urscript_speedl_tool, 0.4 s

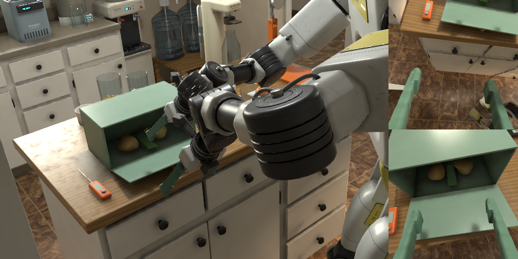R -131 626 1210, -38 72 58, 84 0 55, 124. L -72 634 935, -32 82 48, 83 0 55, 124. Camera 783, -4 47 88, 100 9 0

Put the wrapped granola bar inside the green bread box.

halt
